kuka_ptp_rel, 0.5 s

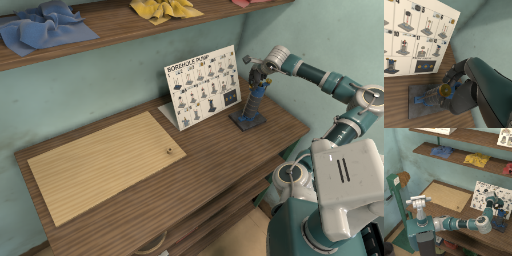R joints 57 137 -64 101 -97 65 -123, 163 -694 236, -1 0 -100, 17 -99 -1, 29, tips 14 25 124, 24 68 125, 6 69 126, -10 41 64, -22 40 58. Torso joints 703. Base. Camera 340 259 886, 4 -69 -72, -98 -18 12

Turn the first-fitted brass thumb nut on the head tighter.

PTP_REL {A1 9.17, A2 -0.17, A3 -2.60, A4 -4.08, A5 10.68, A6 -3.62, A7 -31.97}
GRIP(28.7)
SET_ring({ring_x 0.0, ring_y -1.0, ring_z 1.1})
SET_little({little_x 0.9, little_y -0.5, little_z 1.3})
